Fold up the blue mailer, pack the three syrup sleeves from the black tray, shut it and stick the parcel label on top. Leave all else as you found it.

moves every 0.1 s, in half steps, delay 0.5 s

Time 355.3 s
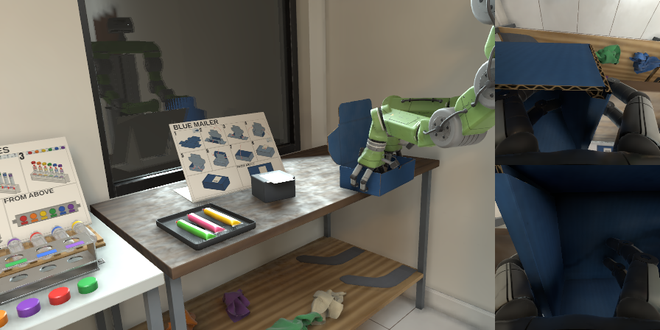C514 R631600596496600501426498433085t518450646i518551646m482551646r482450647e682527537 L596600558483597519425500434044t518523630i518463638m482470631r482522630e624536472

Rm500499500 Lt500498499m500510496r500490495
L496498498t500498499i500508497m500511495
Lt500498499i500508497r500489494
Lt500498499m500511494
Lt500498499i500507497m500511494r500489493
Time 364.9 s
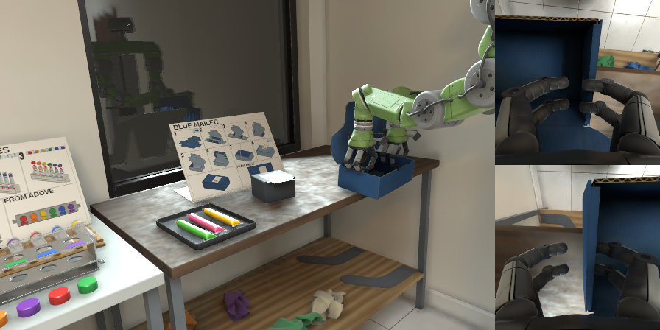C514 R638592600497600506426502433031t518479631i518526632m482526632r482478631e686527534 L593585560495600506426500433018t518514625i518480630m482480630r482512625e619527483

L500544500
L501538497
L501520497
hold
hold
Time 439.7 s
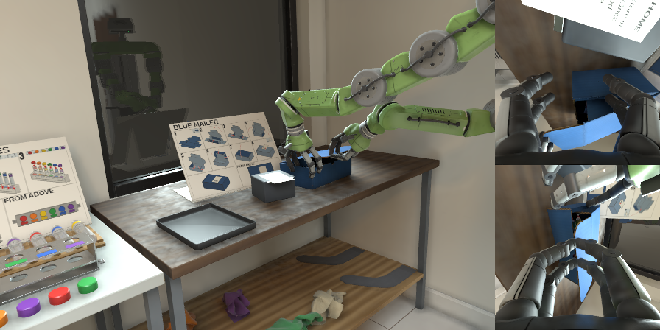C514 R575570571451557566465418546000t518493646i518502646m482506647r482494647e680537511 L547583570521595525439493579076t518546646i518454647m482454647r482554646e584511498

R502502496 Lr500479499
R507502492 Lr500480500
R510502490t500505498 Lr500482500
R508500491 Lr500484501
Lr500486501
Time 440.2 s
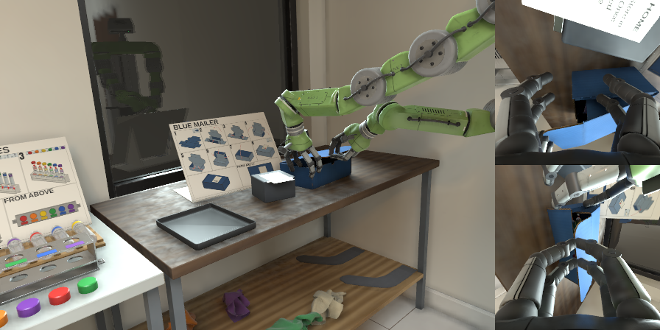C514 R575570571451557566465418546000t518494646i518502647m482506647r482494647e680537511 L547583570522594525439493579076t518546646i518454647m482454647r482540646e583511498

Ri500492495m500489495r500511495 Lr500487501
Rt500507497i500490494m500488494r500512494 Lr500489501
Rt500508496i500488493m500486493r500514493 Lr500490501
Rt500509496i500486493m500485493r500515493 Lr500491501
Rt500510495i500485492m500484492r500516492 Lr500492501
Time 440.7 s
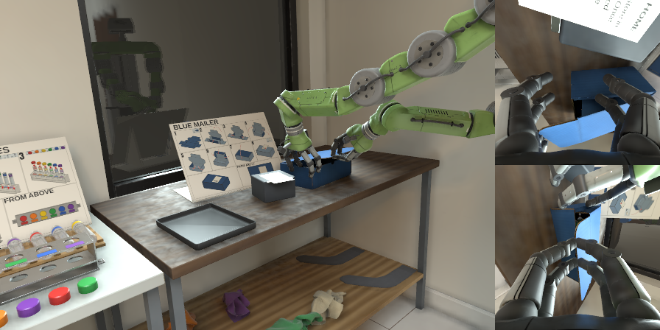C514 R577571569451557566466418546000t519494646i518503647m482506647r482494647e682538510 L547583570522594525439493579076t518546646i518454647m482454647r482538646e583511498

R502502503t500511495i500483491m500483491r500518491 Lr500494502
Rt500505498i500491496m500491496r500510496 Lr500495502
Rt500502499i500495498m500494498r500506497 Lr500496502
Rm500495498 Lr500497502
Ri500495497m500495497r500506497 Lr500497502
R500502504500498500500t500503498i500496497r500506497 Lr500498502
R498504508501492502500t500500499i500500498m500499498r500502498 Lr500499502
R496508514504484502500t500493500i500508500m500507500r500493499 Lr500500502
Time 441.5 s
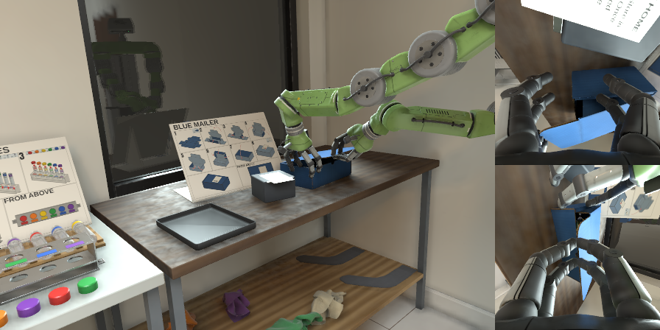C514 R577570568451557566466418546000t519493647i518505647m482506647r482494647e683538510 L547583570522594525440493579076t518546646i518454647m482454647r482541646e584511498

R496510514505486504500t500488500i500513500m500513500r500487499 Lr500501502
R496510509506492506500i500513501m500513500r500487500 Lr500502502
R493508508507498508500t500494500m500509500 Lr500503503
R492508509508500507500i500504500m500503500r500496500
R491506512508500507500i500501500 Lr500504503
R492504514506500506500i500499500r500501500 Lr500505503
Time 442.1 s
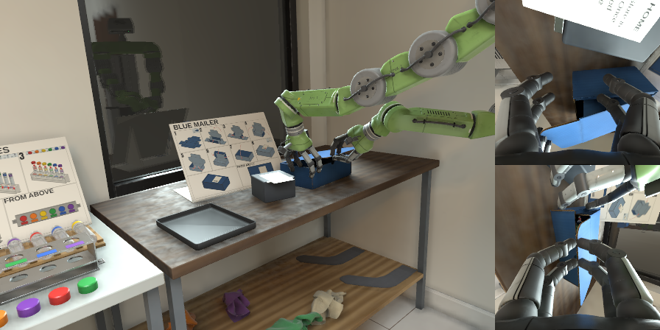C514 R576571570446555563463417542004t519489646i518509646m482509646r482491646e684539511 L547583570522594525440493580076t518546646i518454647m482454647r482542646e584511498

R494504513505500504500t500501500 Lr500506502
R494502510505500504500 Lr500507502
Rm500499500
Lr500508502
Lr500509502
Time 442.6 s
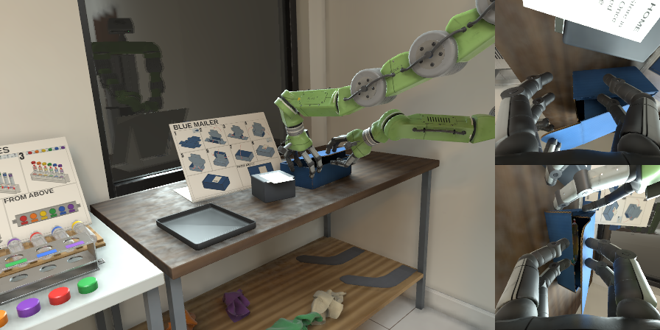C514 R574573572442548565468412535023t519481646i518520647m482519646r482480646e685540511 L547583570522594525440493580076t518546646i518454647m482454647r482542646e584511498

hold
Lr500510502
R499502503
R499500503t500504500i500494500m500496500r500504500 L517524493t500495500i500504500m500505500r500497501
R500498504 L517516493r500495501
R499494505501500502500t500504500i500499499m500495500r500504500 L515504494t500495500i500505500m500505500
R500492504t500504500i500501499m500495500r500504500 L514484492t500495500i500505500m500505500
R501490502t500504500m500495500r500504500 L509464488t500495500i500505500m500505500
R503490501501500502500t500504500m500501500r500504500 L497448483t500495500i500505500m500505500r500495500
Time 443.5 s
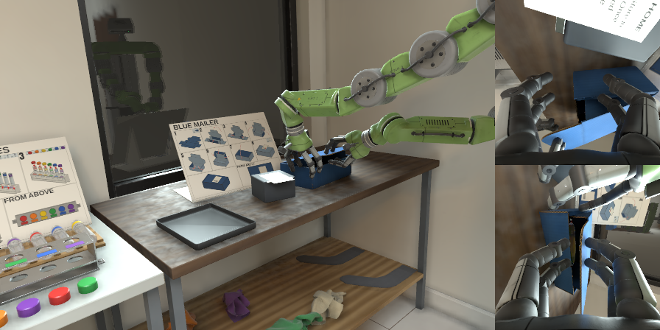C514 R573573573440545567470411533021t519482646i518519647m482519646r482481646e684541511 L547583569522594525440493580076t518546646i518454647m482454647r482543646e584511498

R502486499t500504500m500502500r500504500 L489446485498492497500t500495500i500505500m500505500r500495500
R500484500t500504500r500504500 L488456495497472488500t500495500i500505500m500505500r500495500
R502484499t500504500r500504500 L490468506498456480500t500495500i500505500m500505500r500495500
R506488494t500504500r500505500 L490474510499448478500t500495500i500505500m500505500r500495500
R514488485r500505500 L493476511499448478500t500495500i500506500m500505500r500494500
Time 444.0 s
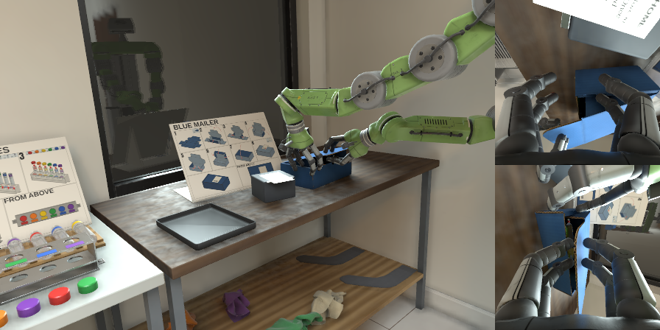C514 R572572575440544567470410533013t519488646i518517646m482513647r482487646e684541511 L548580569523595521440497580062t518539646i518461647m482461647r482539647e585513497

R522486474500502500500t500503499i500494499m500493498r500505498 L494474513499448478500t500495500i500506500m500505500r500495500
R529482467t500508496i500485495m500484494r500512494 L496478514500448479500t500495500i500506500m500505500r500494500
R533478460501504502500t500513492i500477490m500476489r500519488 L499486514498448480500t500495500i500506500m500505500r500494500
R534478459t500515492i500479490m500476488r500520488 L501496518497448479500t500495500i500506500m500505500r500494500
R534476459500504500500i500482491 L503500521499450478500t500495500i500506500m500505500r500494500
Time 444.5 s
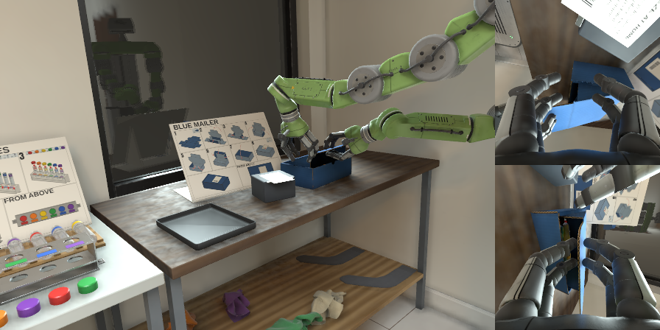C514 R572569574440544567471410533007t519494646i518517646m482515647r482492646e685540511 L545570569528592527421506561048t518531646i518467647m482468647r482533647e581508496

R536480458i500483492 L503502521500450479500t500496500i500506500m500505500r500494500
R537486456500504500500 L506504522500448479500t500496500i500506500m500505500r500494500
R537492456500504500500 L507504524500448479500t500496500i500506500m500505500r500494500
R537494456500504500500 L509506523500448479500t500496500i500506500m500505500r500494500
R534498459500504500500 L507508524500448479500t500496500i500506500m500505500r500494500
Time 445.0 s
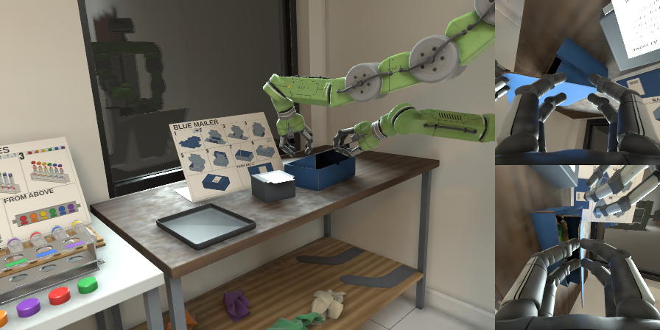C514 R579564566441543568472410533000t519497645i518510644m482511646r482498645e692541508 L543565573530587539405524519031t518523646i518476647m482475647r482525647e580507495

R529500467 L510510525500448479500t500496500i500506500m500505500r500494500
R519500477 L508504521500458484500t500496500i500506499m500505500r500494499
R510500490 L506502510499478491500t500496500i500506499m500505500r500494499
R504500495 Lt500496500i500506500m500505500r500494500
Lt500496500m500505500r500495500
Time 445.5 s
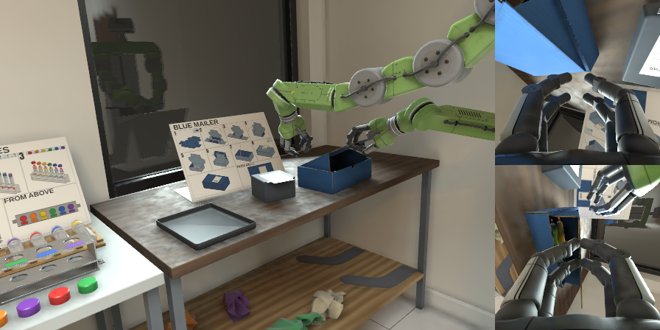C514 R588561555443544569472410534000t519497645i518511645m482511646r482498644e700542505 L544567580525582551413542475016t518517646i518485647m482482647r482516647e582511493

R502500499 Lt500496500i500503500m500505500
Lt500496500m500506500
R503500501t500508496i500490496m500487494r500510495 L499506503503494501500t500495500
R504500502496494498500t500501500i500499500m500499500r500501500 L493522511505484501500t500493497i500512495m500512495r500488495
R505500504488490491500t500499500i500501500m500501500r500499500 L494540517507480500500t500496498i500507497m500507497r500492497
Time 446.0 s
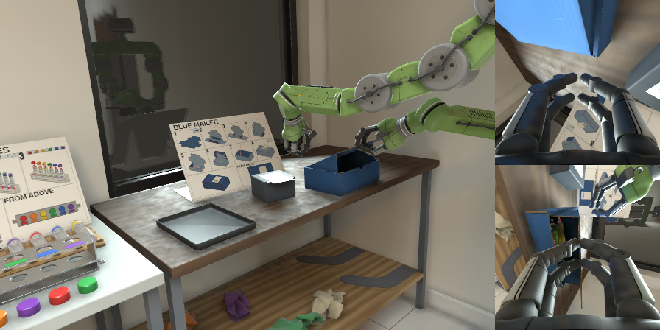C514 R592561550444544570472410534000t519497645i518511645m482511646r482498644e704542504 L544568584519580557429552451002t518511646i518493646m482489647r482508646e585514492

R505500504478494482500t500498500i500501500m500501500r500499500 L503556521
R503500505469498474500t500498499i500501499m500502499r500498499 L514564520503496501500m500506497
R503500505463500468500t500497500i500502500m500502500r500498500 L516562516m500506497r500494497
R504498502461500465500t500492500i500506500m500505500r500491500 L514552508
R505494501458500464500t500492501i500507501m500506500r500491501 L509536499m500506497
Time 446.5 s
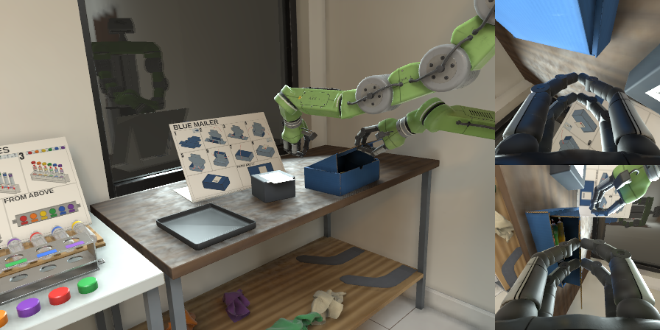C514 R592561550443545569471411534000t519497645i518512645m482512646r482497645e705542504 L543570585516579559432552449000t518507647i518494647m482494648r482506647e586516492

R504492500459500466500t500493501i500507501m500505500r500492501 L509520495t500497498i500505497
R506492499462500466500i500502501m500502501 L511506491m500505497
R506494499463500468500i500499501m500499501r500498501 L510498490
R505494501464500470500i500496500m500497500 L510498490i500505498r500495498
R505496501472500475500i500497500
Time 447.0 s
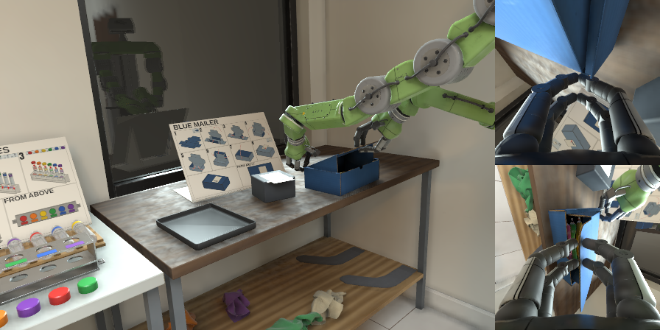C514 R593562550455573551452432555007t519492645i518515645m482516646r482493645e695536506 L545585590513578562434554447000t518507647i518495647m482493647r482505647e586516495

Rm500497499 L505498497t500493497i500511495m500511495r500489495
R503500498495500496500m500497500 Lt500483491i500525485m500525485r500475485
Ri500499500m500498500 Li500524486m500525486r500476486
Lt500485493i500522488m500523488r500478488
Ri500498500
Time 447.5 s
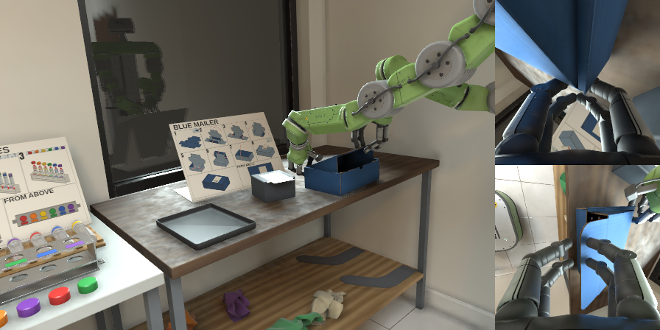C514 R595561550480595522437470572018t519485646i518520647m482520647r482485646e678524514 L547588589513577562434553447000t518507646i518495646m482493647r482505647e588519494

Ri500497500 Lt500485493
R502498496
hold
Ri500497500 Lt500483491i500524486m500525486r500476486
Rm500498500 Lt500480489i500529482m500529482r500471482
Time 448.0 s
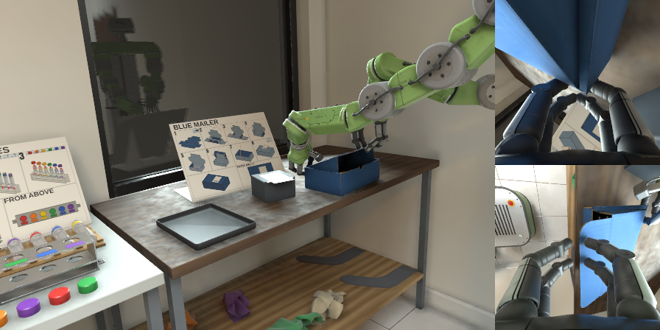C514 R595561550486598516435479573017t519485646i518518646m482518647r482485646e675521516 L547588588513578562434553447000t518506646i518496646m482494646r482504646e588519493

Lt500477487i500532478m500533479r500468478
Rt500502500m500498500r500502500 Lt500474483i500538472m500538473r500462472
R503500501t500505500i500499499m500495500r500504500 Lt500471481i500541468m500541469r500460468
R501502502501500502500m500495500r500504500 Lt500470479i500542465m500542466r500458465
R501502502t500505500m500500499r500504500 Lt500475484i500536473m500537474r500464473
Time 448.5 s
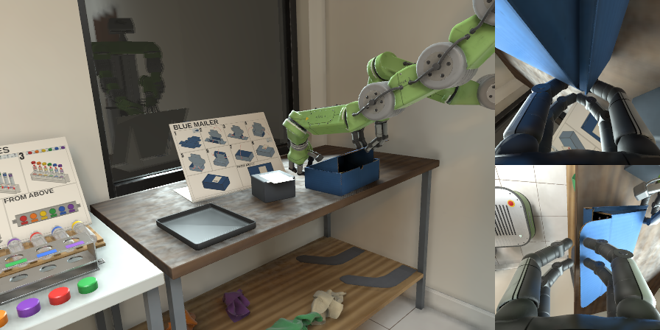C514 R595561549486598516435479573015t519485646i518516647m482517647r482485646e675521516 L547588588513578562434553447000t518506646i518496646m482494646r482504646e588519493

R501502502501498502500t500505500m500502500r500504500 Lt500482488i500528481m500528481r500472481
R500500504r500504500 Lt500489493i500519489m500519489r500481489
R502502503503500501500t500504500i500501500r500505500 Lt500496497i500510495m500510495r500491495
R503510501507500505500t500499500r500505500 Lt500496498i500507496m500508496r500493496
R505524497513500511500t500506497i500492497m500491496r500508496 Lt500487493i500519488m500521488r500480488
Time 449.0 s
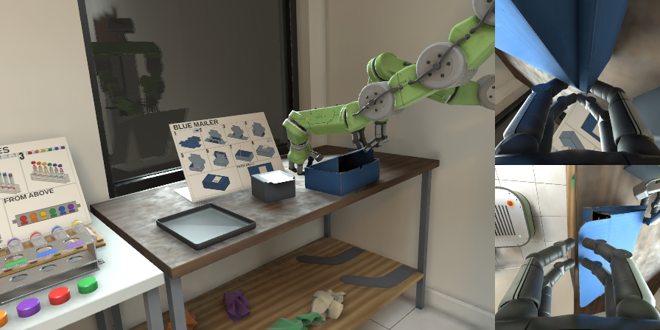C514 R595561550486598516435478573009t519490646i518514646m482512647r482488646e675521516 L547588588513578562434553447000t518505646i518496646m482495646r482504646e588519493

R506538494525500523500m500490496r500507496 Lt500484492i500523486m500524486r500476486
R504544495535500533500t500507497i500492498 Lt500480490i500527483m500528483r500472483
R501538502539500535500i500496499m500495499r500507497 L505500497t501478488i500530480m500532480r500468479
R496524509537500532500i500498500m500497500 Lt501475485i500534476m500535476r500465475
R489506513530500529500t500508497m500498500 Lt501472482i500537471m500539471r500462471
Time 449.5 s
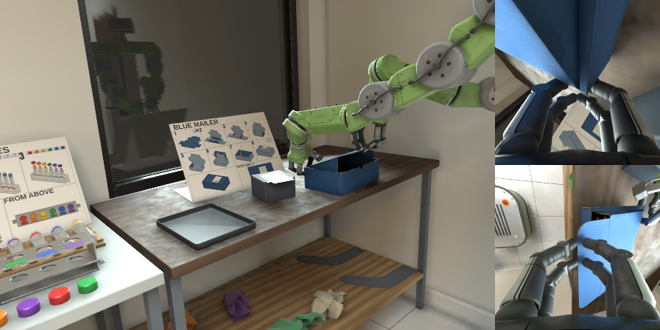C514 R595563550483597520435474572006t519493647i518515646m482515647r482493647e676522515 L547588589513577562434553447000t518507646i518496646m482494646r482505646e588519493

R483494519526500524500t500508497i500497499m500496499 Lt500469479i500541467m500542467r500458466
R478490522521500520500
R481494520518500515500t500509496i500495498m500494498r500510496 Lt500469480r500458467
R481492520515500514500t500509496i500494498m500493497r500511495
R482492522511500512500t500509496i500493498m500492497r500512495
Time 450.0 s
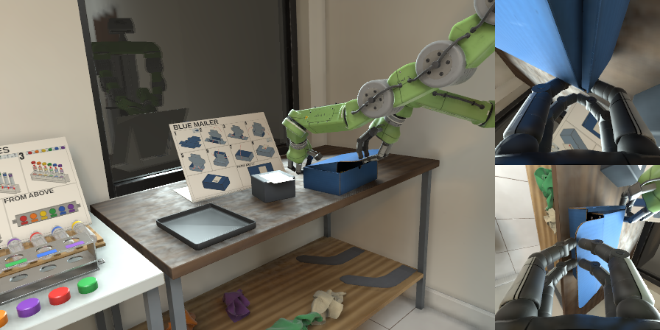C514 R595571550461580545446440559001t519492647i518509644m482509644r482492646e693535508 L546587589512577563434554447000t518507646i518497645m482495645r482504645e588518494

R481496523510500510500t500510495m500492497r500513493
R481502523508500509500t500511495i500492497m500492497r500515493
R479510524507500508500t500512494i500491497m500491497r500516492
R481516523507500508500t500513494i500490496m500489496r500516492
R482520522t500514493i500489495r500518491
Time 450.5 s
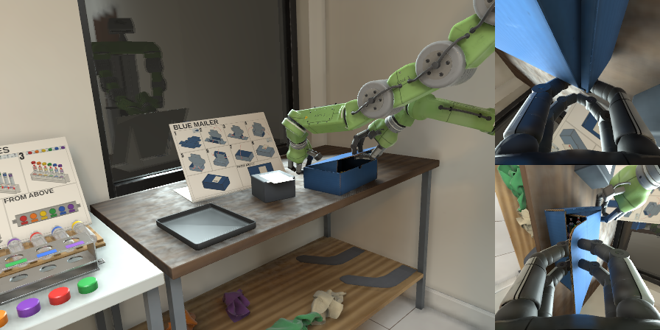C514 R591568555449565557456424548000t519493647i518507643m482507643r482493646e697539506 L546587589513577562434554447000t518506645i518497645m482495645r482504646e588518494

R482518522t500515493i500488495m500487495r500519490
R485514518t500516492i500487494m500486494r500520489
Ri500486495m500485494r500521489
R492506509t500518491i500485494m500484493r500523488
Rt500518490i500484493m500483492r500524487
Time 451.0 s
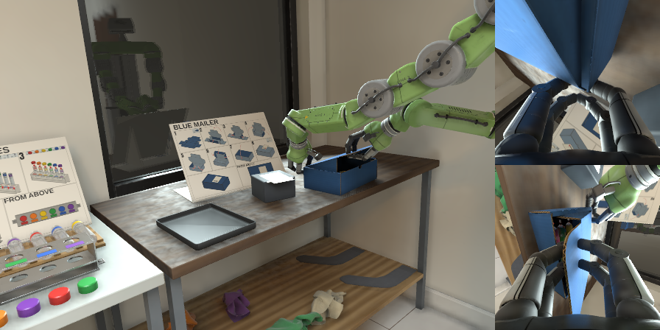C514 R587569560445558561461418543000t519494646i518506643m482507643r482493646e696540507 L546587589512577562435554447000t518506645i518497646m482495645r482504646e588518494

Rt500519489i500483492m500482491r500525486
Rt500520489i500482492m500481491r500526485
Rt500519490i500483492m500482491r500524486
R498504501502498503500t500509496i500492497m500491497r500512495
R508500491505494504500t500499500i500500501m500500501r500500501
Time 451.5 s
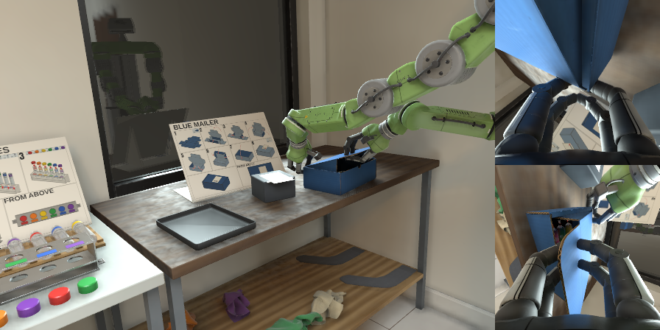C514 R586570561445557561461418542000t518493647i518506642m482506642r482493645e695541507 L546587589512577562435554446000t518506646i518497646m482495645r482504646e587518494

R517498481506494506500i500501500m500501500r500499500
R523496473507496508500t500498500i500501500m500502500r500499500
R534494462507498508500t500499499i500502499m500502499r500499498
R543488454508500507500t500497499i500503499m500503499r500497499
R550484450506500506500
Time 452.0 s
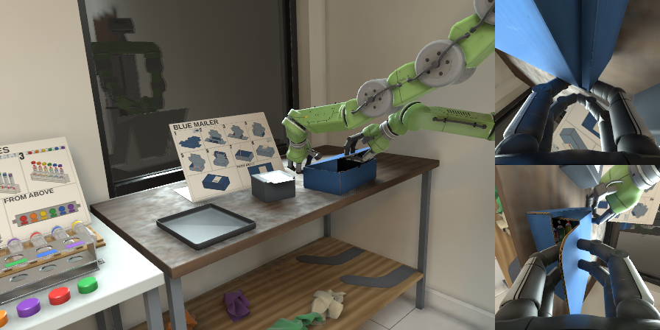C514 R586570561444556561462417541000t518493647i518506642m482506642r482493646e696541507 L546587589512577562435554446000t518506646i518497646m482495645r482504646e587518494

R554482446t500498500i500502500m500502500
R545466458487502489500
R530446476469502470500
R514430492457500458500t500497500i500502502m500502502r500498500 Lt500471480i500540467m500541468r500460467
R504422502452498454500i500503503m500502503r500497501 Lt500477485i500533476m500533477r500467476
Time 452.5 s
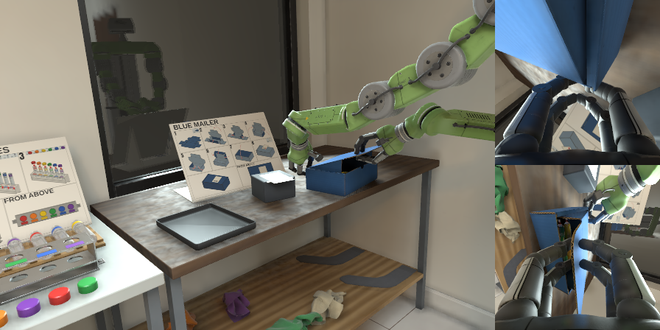C514 R594568552439549563466413535005t518489646i518510642m482510643r482490645e707543505 L547588589513578562434553447000t518506646i518497646m482495645r482504646e588519493

R493416516452498454500i500502503m500502503 Lt500484490i500525484m500525484r500475484
R485412530452498454500i500501502m500501502 Lt500491494i500515491m500516491r500484491
R478416542456496456500 Lt500498498i500505497m500506497r500494497
R474424552460494458500i500501501 Lt500500499i500500499m500502498r500499498
R478444542470496469500
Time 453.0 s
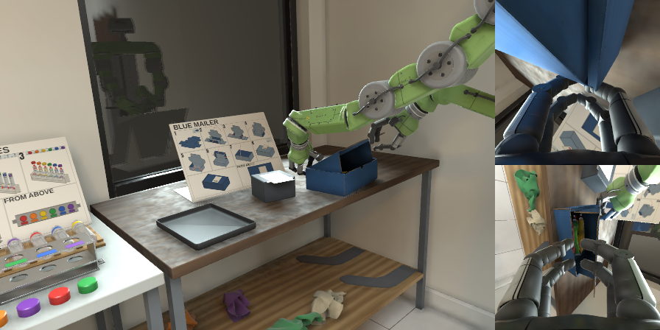C514 R603557545452572550450431552010t518487646i518512643m482513644r482488645e708537504 L547588589513578562434553447000t518506645i518497646m482495645r482504646e588519494

R489466525483498482500 Lt500499499m500502498
R500488507493498492500 Lm500502499r500498499
Lt500505501i500496502m500495502r500505502
Lt500503501i500497502m500497502r500503502
Rm500501500 Lm500498501r500502501
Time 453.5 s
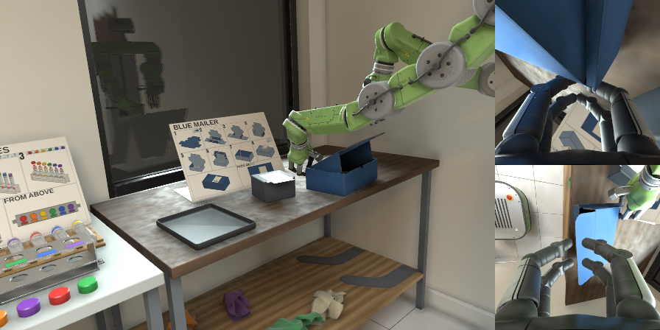C514 R598538553485598515430478568013t518485646i518515646m482514646r482486646e675512517 L547588589513578562434553447000t518508645i518495645m482493646r482506646e588519493

Lm500501500r500499500
Lt500499500i500501500m500503500r500498500
R502502499t500502500i500497500m500497500r500503500 L503498498500498500500t501498501i500502500r500498500
R500514496499500498500t500504500i500495500m500496500r500504500 L503498494500496500500t501503500m500503500r500498500
R498528489r500505500 L503498489500496500500t500495497i500511494m500509495r500490495
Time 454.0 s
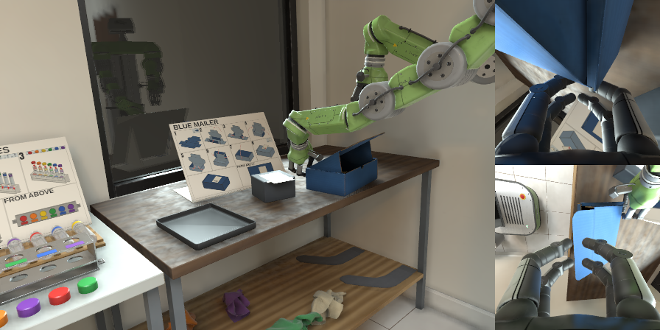C514 R597535555490599511429486568014t518485646i518515647m482514646r482486646e669503521 L547588588513577562434553447003t518512646i518493647m482490647r482509647e588519493

R495538484497498499500t500504500i500495500m500496500r500505500 L500498488500494500500t500482490i500528483m500526484r500473484
R494542485497498499500t500504500i500495500m500496500r500505500 L501498490501494502500t500471482i500539469m500539470r500461469
R494540485497498499500t500504500i500495500m500496500r500505500 L501500490500492500500t500474485i500535473m500536473r500463472
R496536489497500499500t500504500i500495500m500496500r500504500 L501500490500494500500t500481489i500526481m500528481r500472480
R499532494t500504500m500496500r500503500 L501498490500494500500t500489494i500518489m500519489r500481488
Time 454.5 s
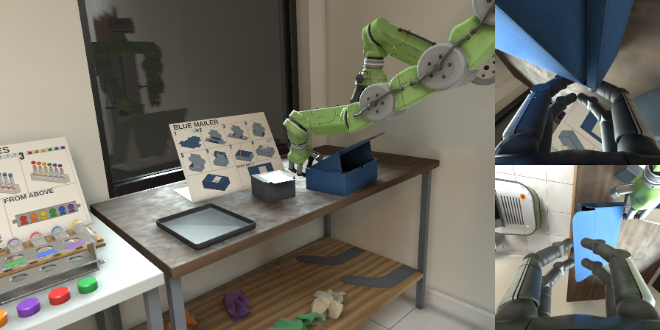C514 R597538555491599510428487568008t518488646i518512647m482513646r482488646e669504521 L547588588512578562435553446002t519512646i518494647m482492647r482507647e589520493

R499530498500500500500t500501500i500497499m500498499r500502499 L501500490500494500500t500496497i500508495m500509494r500491494
R501530502t500504499i500493497m500494498r500507498 Lt500503501i500498501m500499500r500501500
R500528500t500504498i500492497r500507497 Lt500503500m500499500
R505526497505500504500m500494498 Lm500499500
R509520492507500508500 Lt500494497i500508495m500509495r500490495
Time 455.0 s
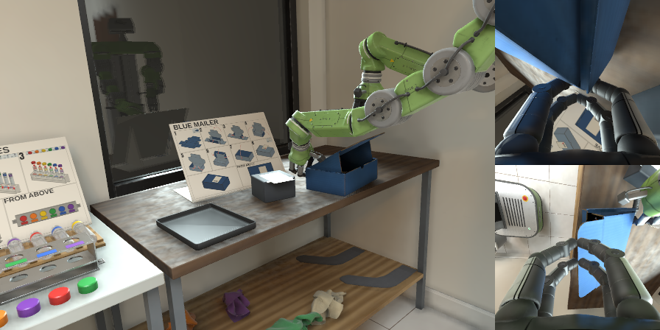C514 R595548551492599508428489568000t518493647i518507647m482508647r482494647e669509520 L546589586508578562438553442000t519508644i518499644m482495645r482504645e591524490

R510512494506500506500 Lt500481490i500525483m500525483r500474483
R505502497502500503500 Lt500472482i500536469m500537470r500463469
Lt500480488i500528479m500529480r500472479
Rt500503498i500494497 Lt500487493i500519487m500520488r500481487
Lt500494497i500510494m500510495r500490494
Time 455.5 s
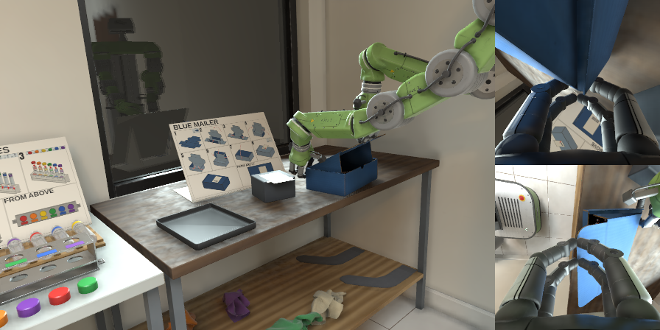C514 R594555551491599510428487568000t518493647i518506647m482507647r482495647e669513519 L546589585507578563440553441000t519512645i518497645m482492645r482506645e592525488

Rm500495497 Lt500501500i500501500m500501500r500499499
Rm500495498 Lt500505501i500496502m500495502r500504501
Rr500505498 Lt500504501i500496502
Ri500495498 Lm500497501r500502501
Rm500495498 Lt500491497i500512494m500513494r500487494
